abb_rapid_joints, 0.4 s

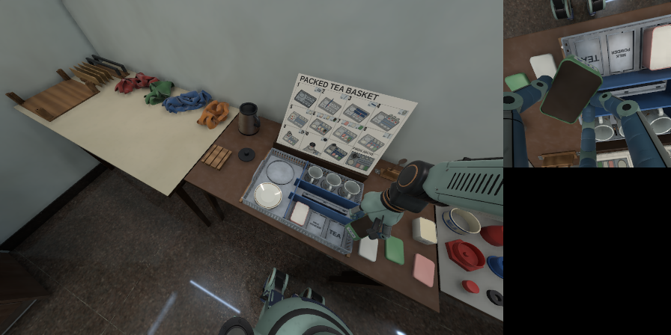R joints -1 6 130 -1 35 -48, 335 6 149, 0 0 -100, 64 76 0, 37, tips 0 -58 148, 9 7 148, -8 7 147. Torso joints 263. Base. Head 28 58. Camera 34 243 698, 47 25 -85, 48 -88 0
MoveAbsJ [-1.1,6.1,129.8,-0.7,35.4,-48.2], vmax, fine, tool0;
g_MoveTo 37.5;
Set_thumb [0.0,-58.0,148.2];
Set_index [8.6,7.3,147.5];
Set_middle [-8.3,7.2,147.4];
Set_torso [263.2];
Set_base [0.0,0.0,0.0];
Set_head [28.4,57.7];

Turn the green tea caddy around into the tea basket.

MoveAbsJ [-6.4,8.3,135.1,-2.1,28.2,-74.4], vmax, fine, tool0;
g_MoveTo 23.0;
Set_thumb [0.0,-47.7,148.5];
Set_index [6.6,0.5,145.4];
Set_middle [-5.8,0.5,145.1];
